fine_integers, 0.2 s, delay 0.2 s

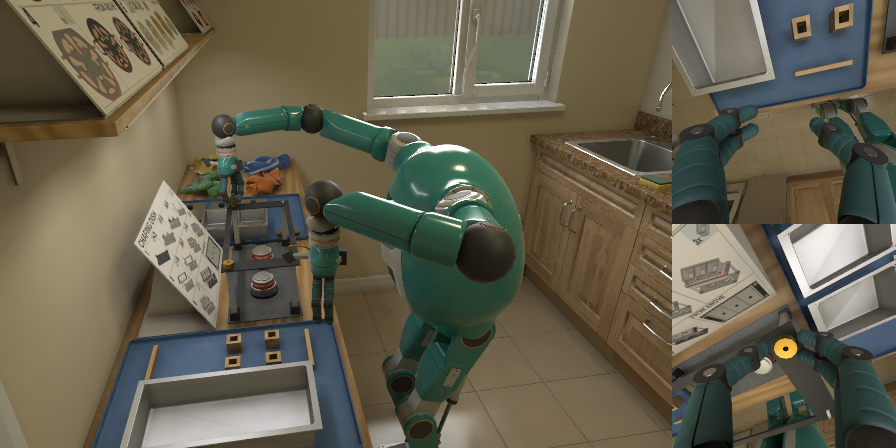R 576 -294 187, 0 1 -100, -43 -90 -1, 29, tips 0 -24 145, 12 23 147, -12 22 147. L 360 342 199, 1 1 -100, -25 -97 -1, 57, tips 0 38 145, 12 -37 147, -12 -37 147. Base. Camera 456 1148 775, -13 -89 -43, -99 15 -1
57572,-29449,18731,-30595,6839,31,2928,0,-2385,14507,1152,2258,14661,-1151,2247,14664,36011,34244,19932,-31044,3895,-55,5718,0,3755,14536,1151,-3685,14677,-1152,-3661,14692,0,0,0

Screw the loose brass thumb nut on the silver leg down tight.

57496,-29449,18717,-30536,-7285,-33,2942,0,-2361,14502,1152,2293,14670,-1152,2281,14673,35999,34236,19936,-31044,3895,-53,5759,0,3776,14538,1151,-3761,14679,-1151,-3696,14695,3,7,2
